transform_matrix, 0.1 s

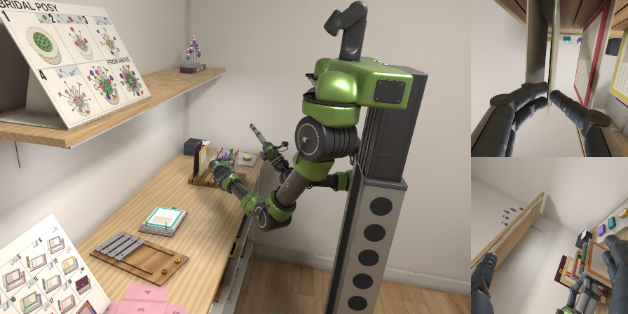R 318 -354 292, 59 -79 16, -35 -43 -84, 126, tips 0 -80 142, 12 80 143, -12 79 144. L 466 -413 150, -11 -99 -9, 99 -11 3, 1, tips 0 9 146, 12 -9 147, -12 -9 147. Base. Camera 155 1095 760, 17 -92 -36, -98 -20 6
right matrix: -0.732 -0.345 0.587 0.318 -0.434 -0.428 -0.793 -0.354 0.525 -0.835 0.164 0.292; gripper: 0.126; thumb: 0.000 -0.080 0.142; index: 0.012 0.080 0.143; middle: -0.012 0.079 0.144
left matrix: 0.036 0.993 -0.110 0.466 0.086 -0.113 -0.990 -0.413 -0.996 0.026 -0.090 0.150; gripper: 0.001; thumb: 0.000 0.009 0.146; index: 0.012 -0.009 0.147; middle: -0.012 -0.009 0.147
base: 0.000 0.000 0.000

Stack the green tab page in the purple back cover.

right matrix: -0.732 -0.346 0.587 0.318 -0.433 -0.429 -0.793 -0.354 0.526 -0.835 0.164 0.292; middle: -0.012 0.080 0.144
left matrix: 0.036 0.993 -0.110 0.467 0.086 -0.113 -0.990 -0.413 -0.996 0.027 -0.089 0.151; gripper: 0.000; thumb: 0.000 0.004 0.143; index: 0.012 -0.003 0.145; middle: -0.012 -0.003 0.145
